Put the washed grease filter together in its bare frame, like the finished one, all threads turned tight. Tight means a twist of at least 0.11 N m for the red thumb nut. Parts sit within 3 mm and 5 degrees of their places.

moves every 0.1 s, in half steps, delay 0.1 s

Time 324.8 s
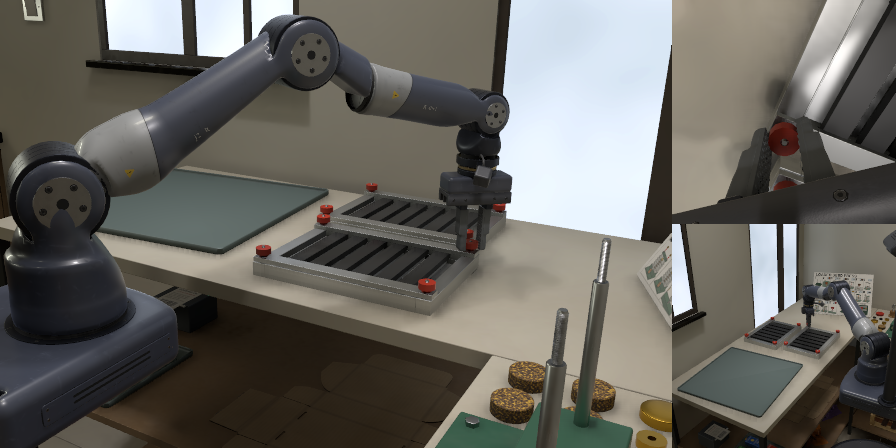C517 R561597535500600499400500501024e488514500

R498496504500612498500
R498496504500604498500
R498496504500566498500
R498496502502524498500
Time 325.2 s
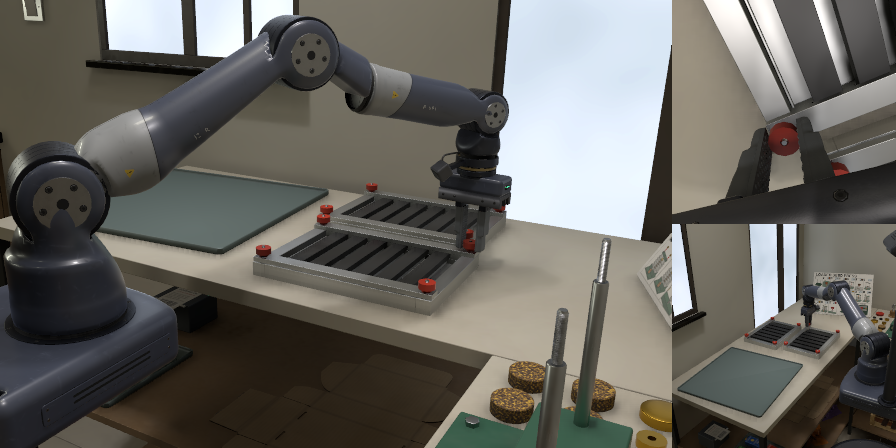C517 R561597535500600499431501573024e488514501

hold
hold
R498496502500454500510
R498496502500406502508
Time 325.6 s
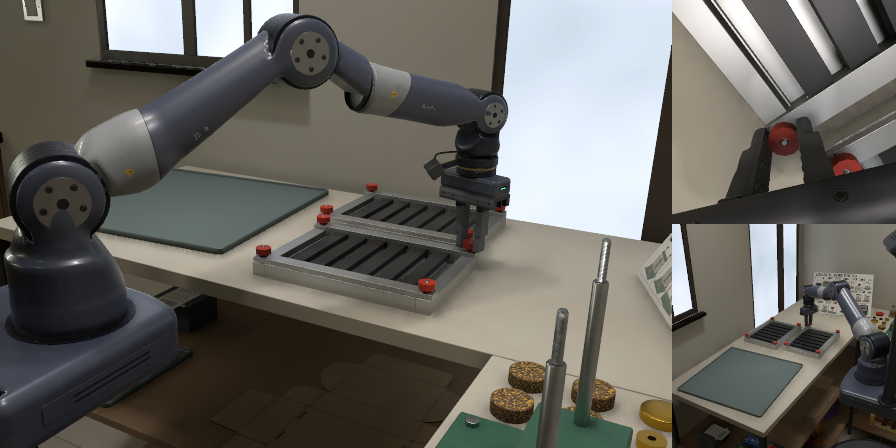C517 R561597535500600499424501565024e487513500

R498496504500388502500
R498500500502388500500
R498498498502388500500
R500498498500388500500
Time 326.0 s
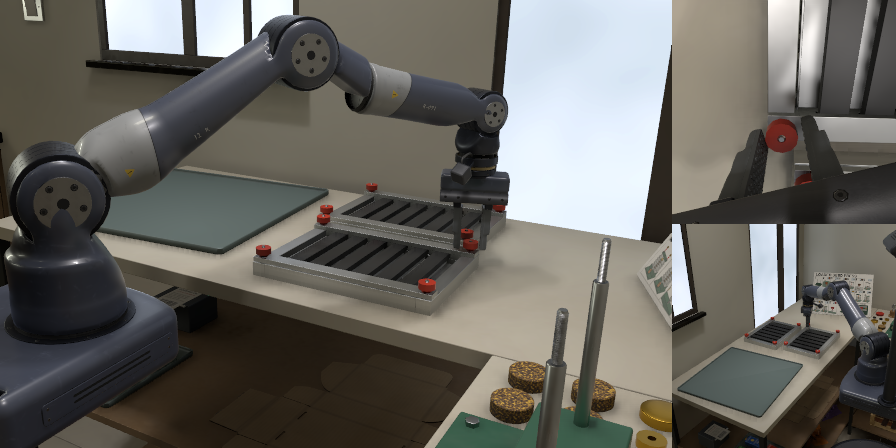C517 R561596535500600500401500487032e487513501

R500498500500390500500
R498498500500388502500
R498498498500388502500
R498500498500388500500
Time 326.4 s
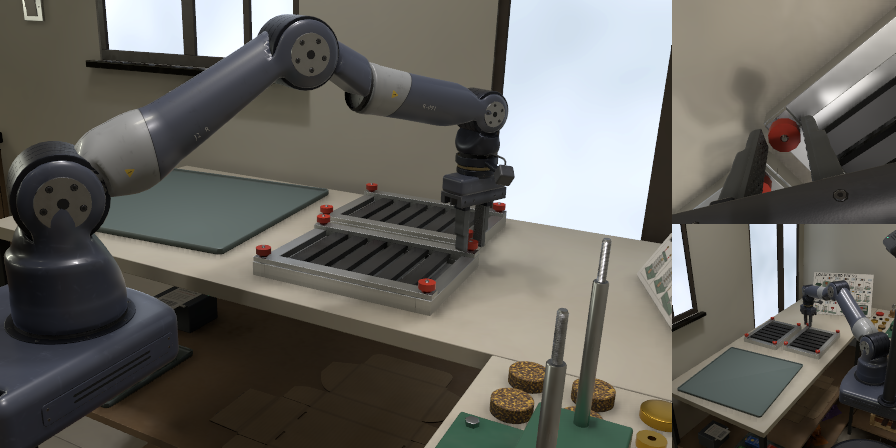C517 R561596535500600500434500424032e488514501

R498498498502388500500
R498496498500388500500
R498498498500388500500
R498498500500388502500
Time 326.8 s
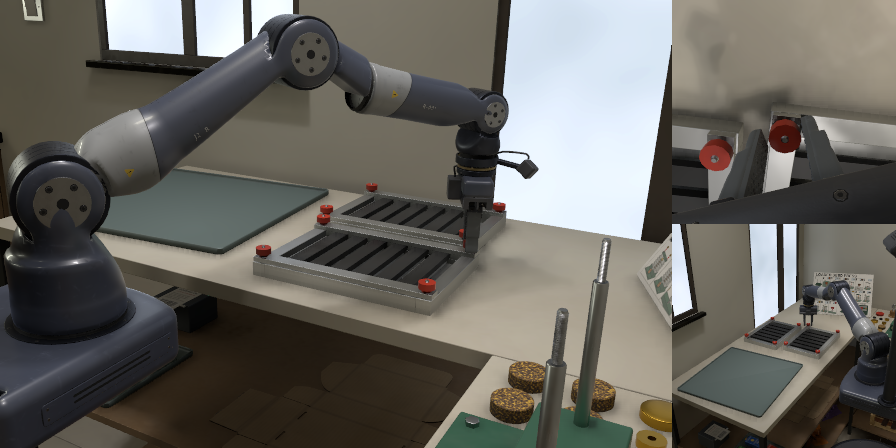C517 R561596535500600500522500402032e487513501

R498498498500388502500
R498498498500390500500
R498498500500390500500
R498498500500388500500
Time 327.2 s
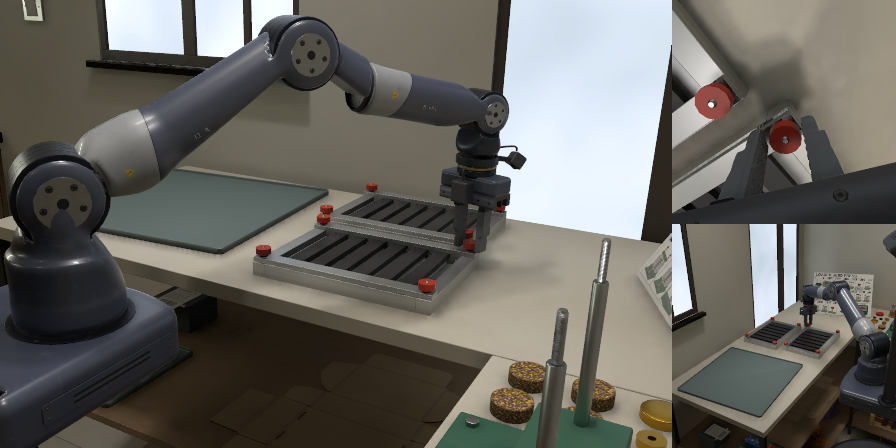C517 R561596535500600500581500442032e488514501

R498500498500388502500
R498498498500388502500
R498498498500388500500
R498496500502390500500
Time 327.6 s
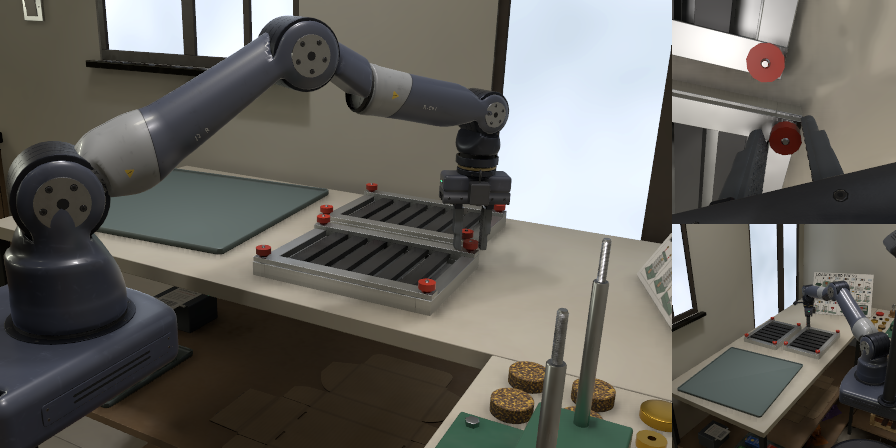C517 R561597535500600499598501521032e488514501

R498498500502388500500
R500500498500404500487
R500498498500480500500
R498498498500562500500
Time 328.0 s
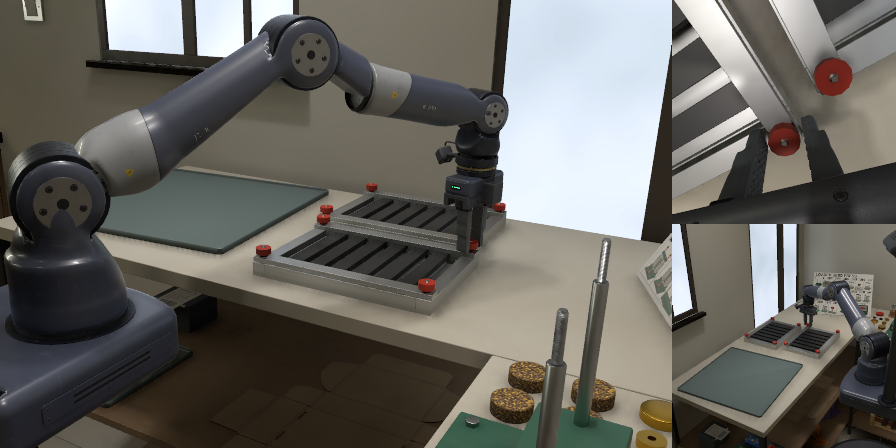C517 R561597535500600500565501576025e488514501

R498498500500604498500
R498498500500612498500
R498498500500612500492
R498498500500612500500
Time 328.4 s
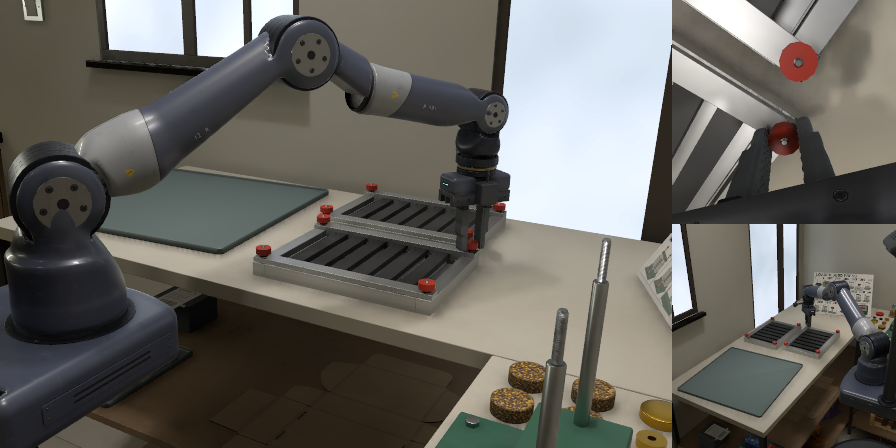C517 R561597535500600500599500517024e488514501

R498498500500612500500
R496498500500612500504
R496498500500612498500
R496498500500612500500
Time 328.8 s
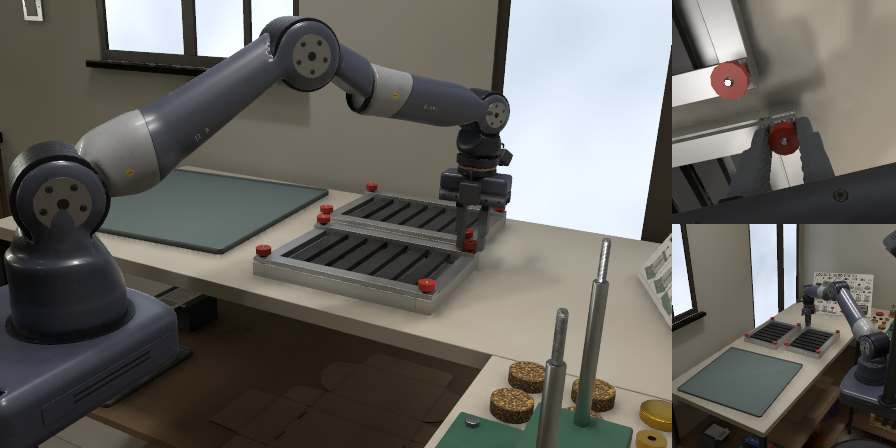C517 R561597535500600500573500431024e488514501

R496496500500612500500
R496496500500612500500
R496496500500612500500
R496496500500612500500
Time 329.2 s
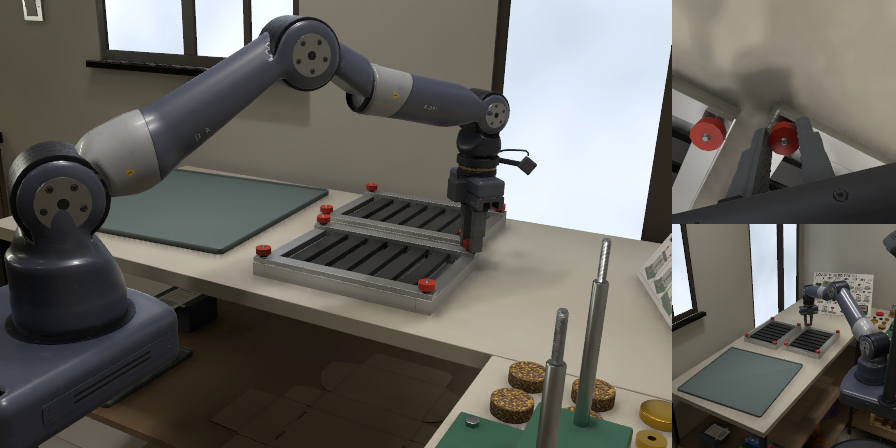C517 R561597535500600500497500400024e488514500

R496496500500610500500
R496496502500612500500
R496496502500612500500
R496496502500612498500
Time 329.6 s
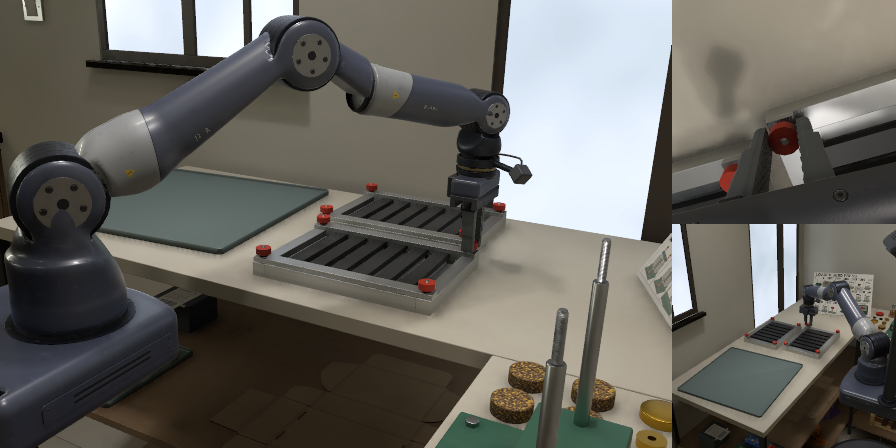C517 R561597535500600500431500427024e488514500

R496496502500610498500
R496496502500612498500
R496496502500612500500
R496496502500612500500
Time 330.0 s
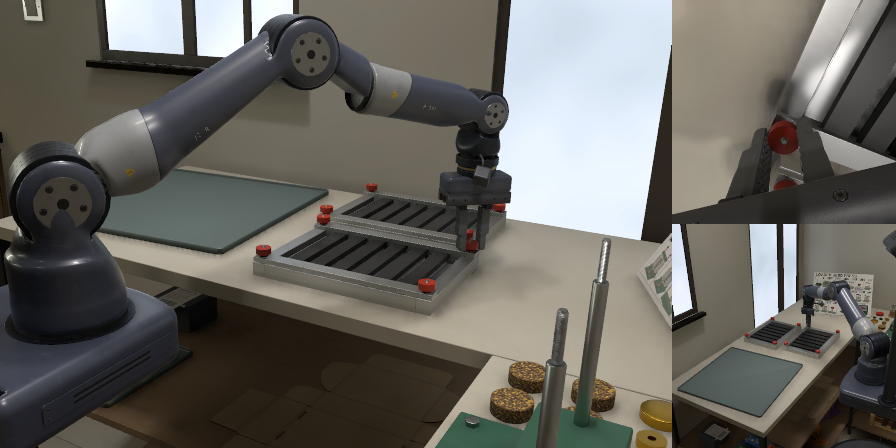C517 R561597535500600500401500512024e488513501

R498496502500610500500
R498496502500604498500
R498496502500566498500
R498496502500524500500
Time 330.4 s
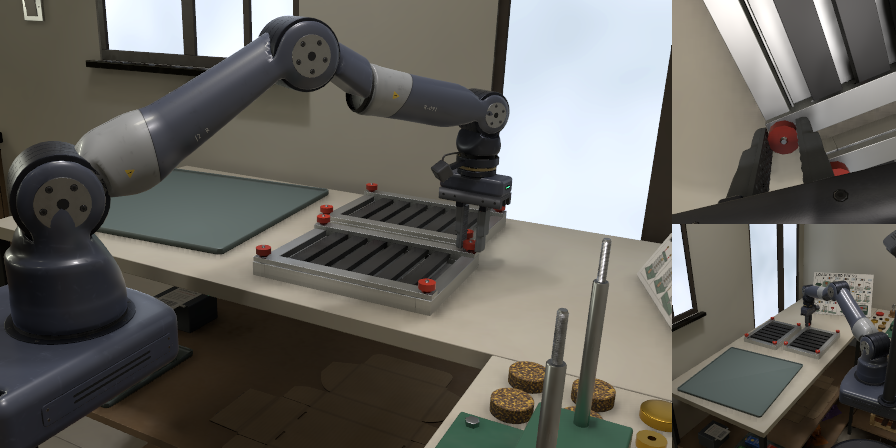C517 R561597535500600499429501570024e488514501

hold
hold
R498498500500500500500
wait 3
R498498500500500500500
hold
hold
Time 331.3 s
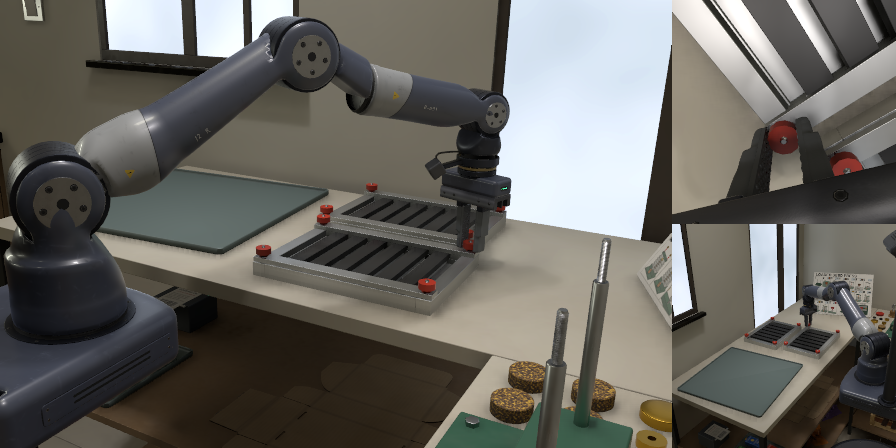C517 R561597535500600499433500574024e488514501

hold
R498498500500492500510
R498498500502452500508
R498496500502410500500
R498496498502392500500
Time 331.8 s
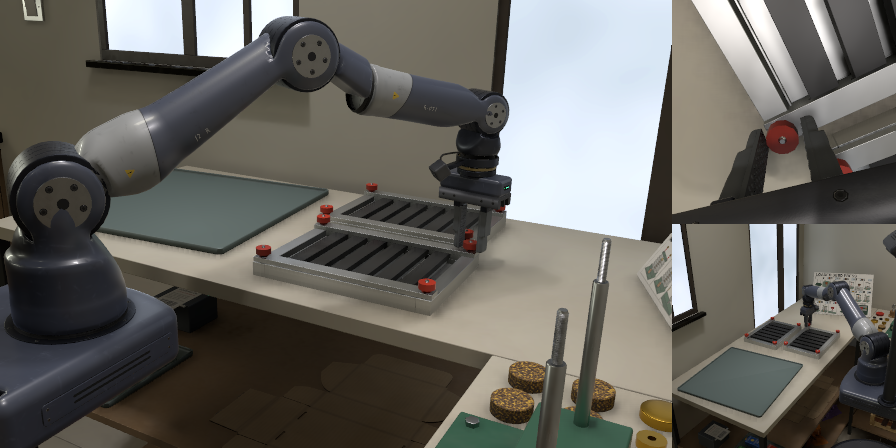C517 R561597535500600500412500548032e488514501

R498498500500388500500
R498498500500388500500
R498498500500390500500
R498498498500388500500
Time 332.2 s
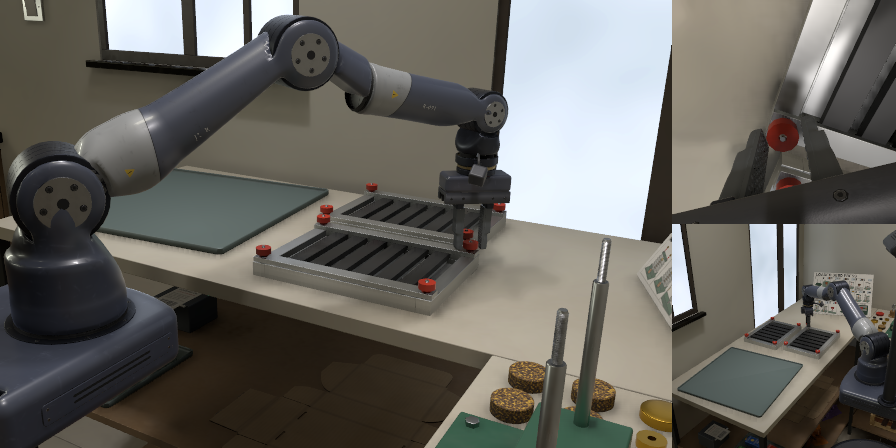C517 R561596535500600500405500467032e488514501

R498498498500388502500
R498498498500386502500
R498500498502388502500
R498498498502390500500
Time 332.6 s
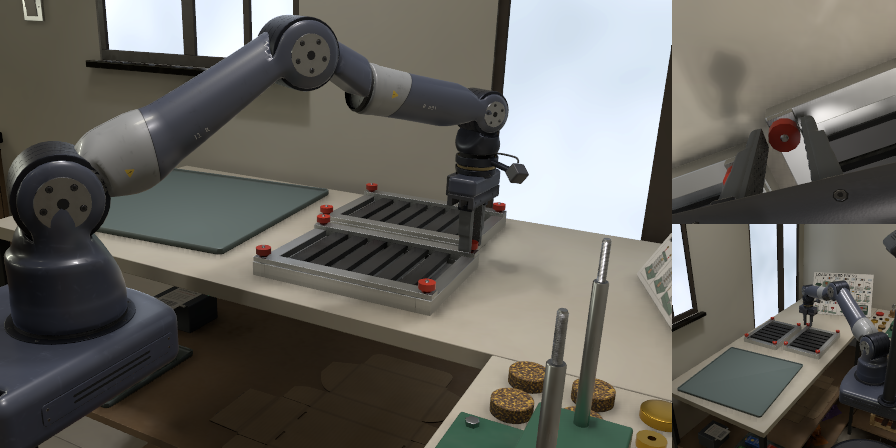C517 R561597535500600500471500404032e488514501

R498498498500390500500
R498498500500388500500
R498498500500388502500
R500498498500388500500
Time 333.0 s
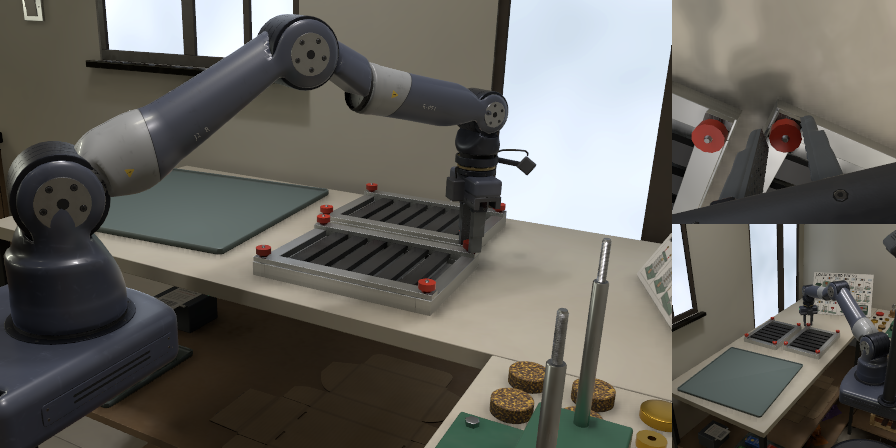C517 R561596535500600500551500414032e488514501

R498498498500388500500
R498498498500388500500
R498498500500388502500
R498498498500388502500
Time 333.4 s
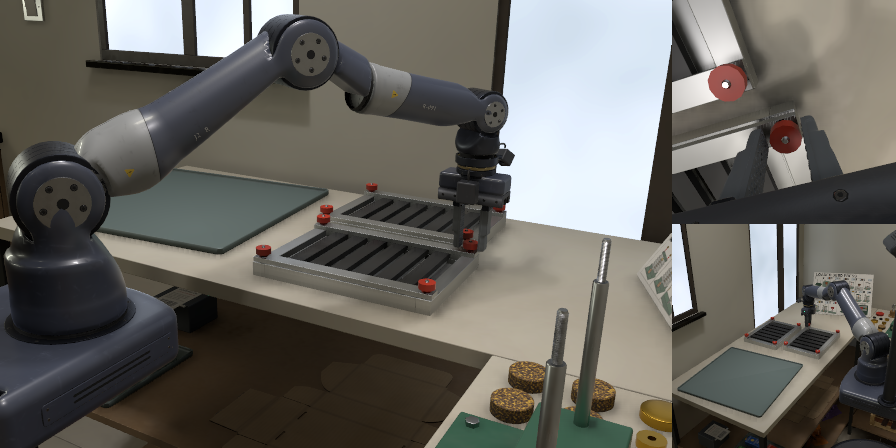C517 R561597535500600499598500479032e488514501

R498498498500388500500
R498498498502388500500
R498498500500388500500
R500498498500388500500
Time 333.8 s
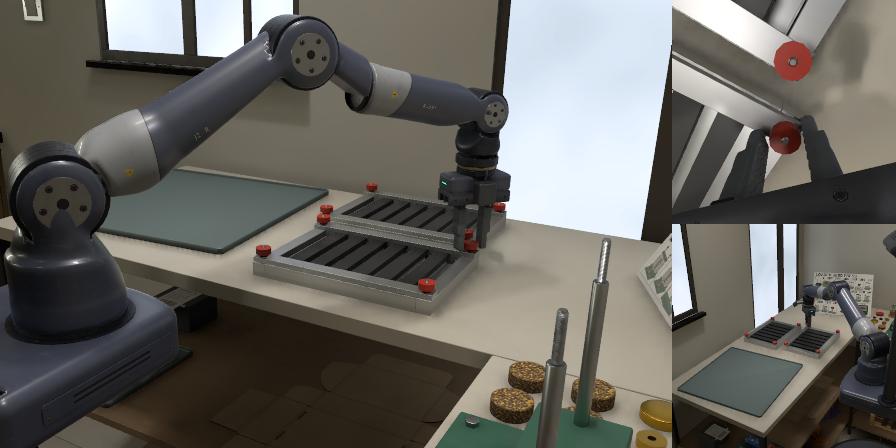C517 R561597535500600500587500550032e488514501

R498498500500402500488
R498498498500480500500
R498498500500564500500
R500498500500604500500
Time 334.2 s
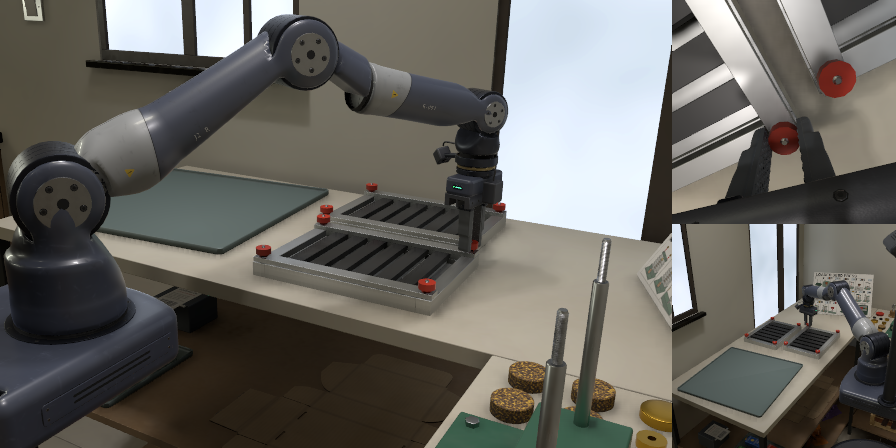C517 R561597535500600499577500564024e488514501

R498498498500612498500
R498498498500612498493
R498498498500612500500
R498498498500612500500
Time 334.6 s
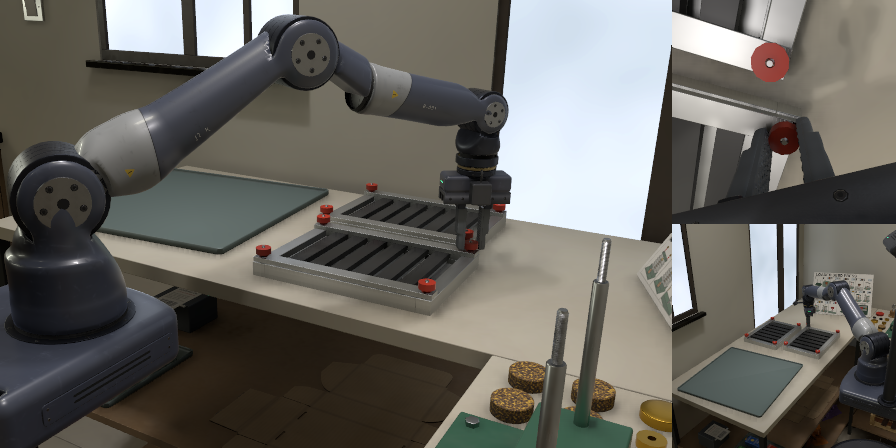C517 R561597535500600500597500476024e488514501

R496498498500610500500
R496498498500612500500
R496498500500612500500
R496498500500612498500
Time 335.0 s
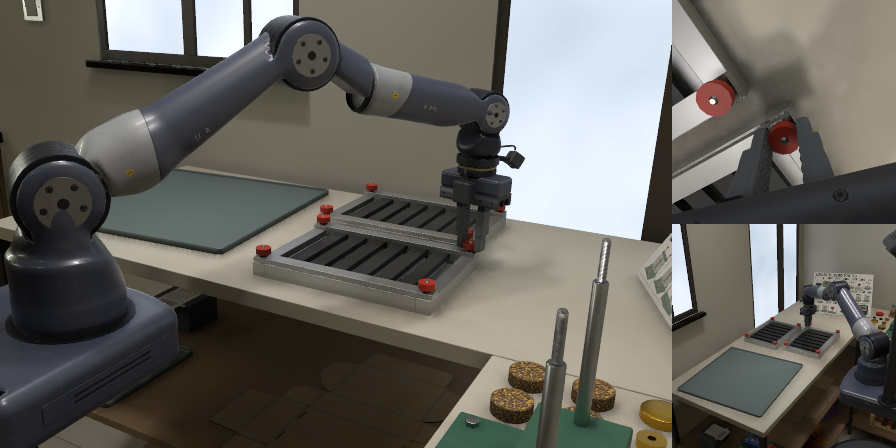C517 R561597535500600500547500412023e488514501

R496498500500610498500
R496498500500612500500
R496498500500612500500
R496498500500612500500
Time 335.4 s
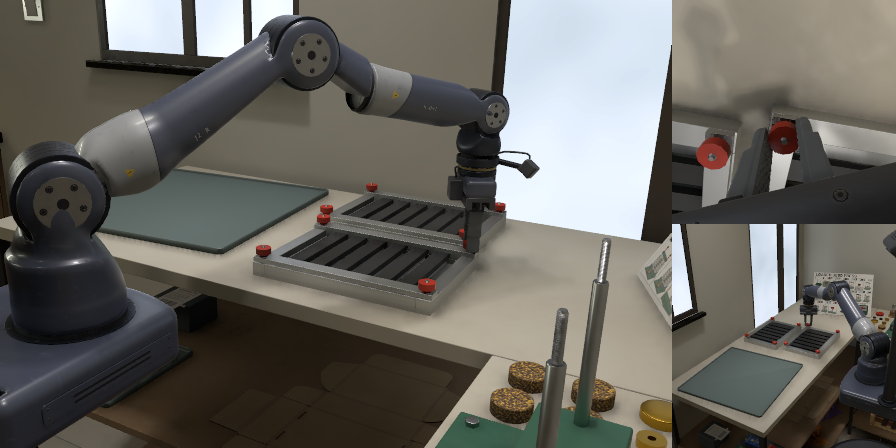C517 R561597535500600500467500406023e488514500

R496498502500612500500
R496496502500612500500
R496496502500612498500
R496496502500612498500
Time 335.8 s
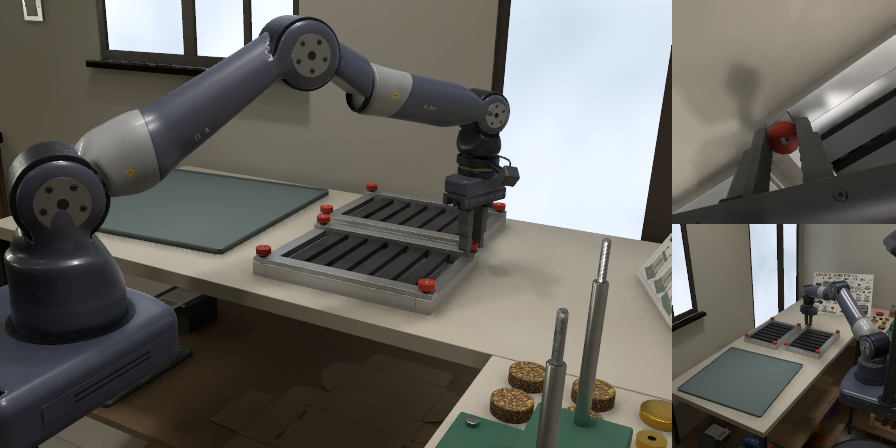C517 R561597535500600500413500451023e488514500

R496496502500612500500
R496496502500612500500
R498496502500612498500
R498496502500612498500
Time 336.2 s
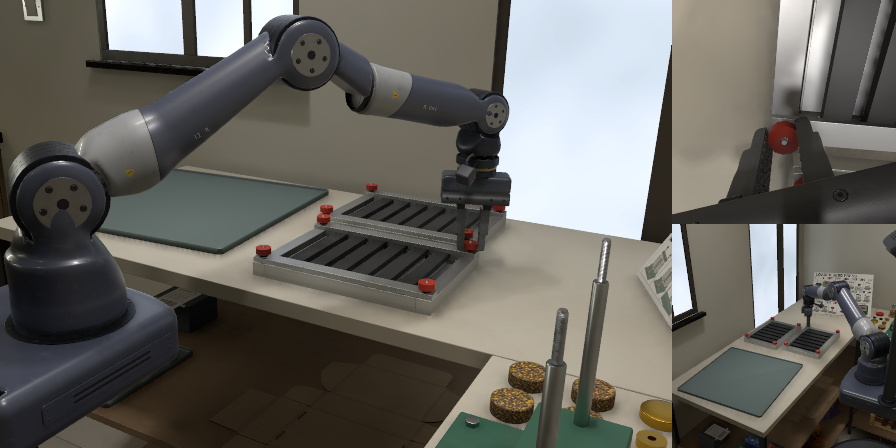C517 R561597535500600500409500542023e488514500

R498496502500604498500
R498496502500564498500
R498496502500524498500
hold
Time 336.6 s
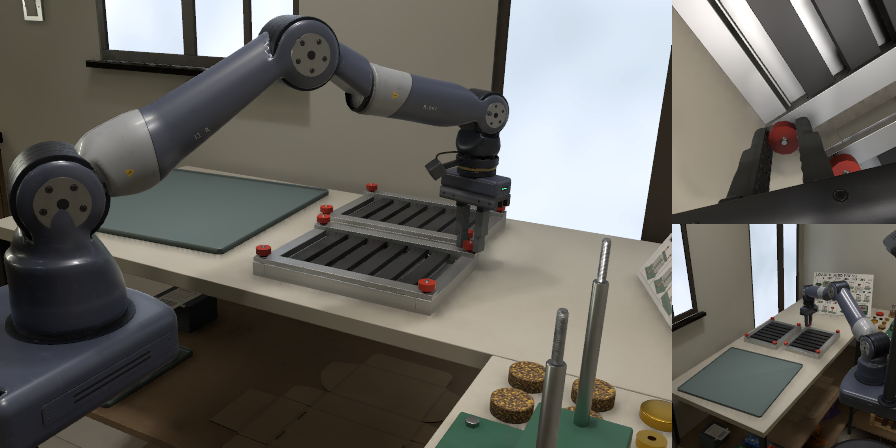C517 R561597535500600500432500574023e488514500

hold
R498496502500458500510
R498496502500418500508
R498498502500402500500
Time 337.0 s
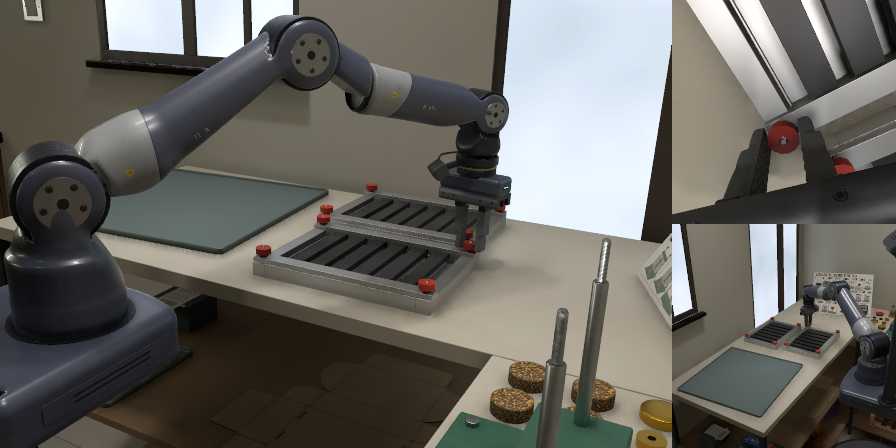C517 R561596535500600499414500551031e488514501

R498498498500404500500
R498498498502404500500
R500498498502402500500
R500498498500404500500
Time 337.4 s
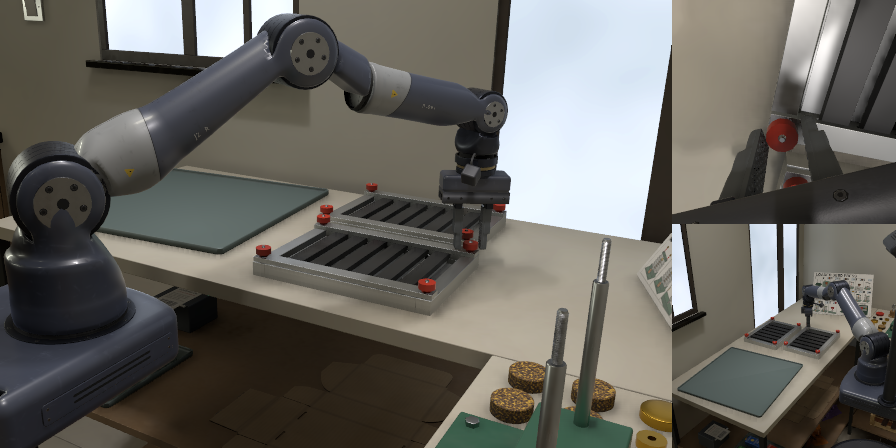C517 R561596535501600500404501473031e487513500

R498498500500404502500
R498498500500404502500
R498500498500402500500
R498498498500402500500
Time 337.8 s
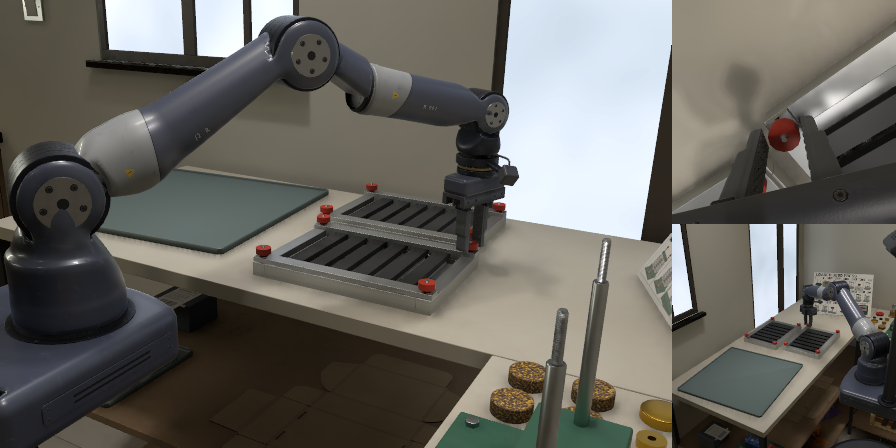C517 R561597535500600500445500416031e488514501

R498496500500402500500
R498498500500402500500
R498498498500416500488
R498498498500486500500
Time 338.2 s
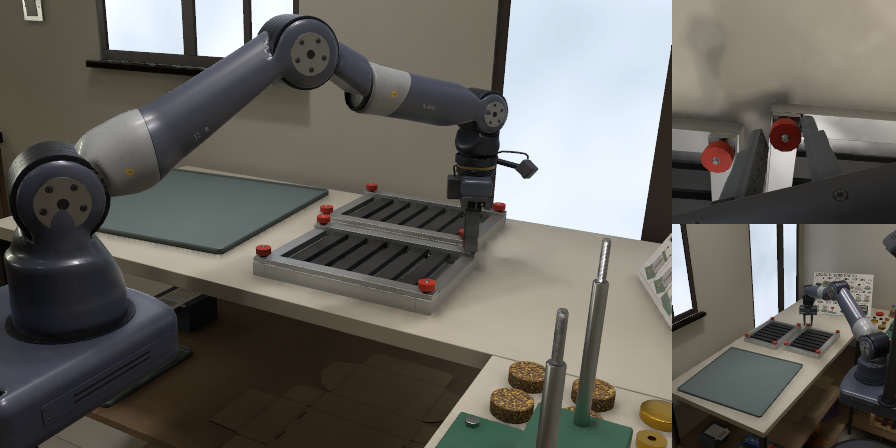C517 R561596535500600499504499400025e487513501

R498498498500560500500
R498498500500594500500
R498498500500600500500
R498498500500600498494
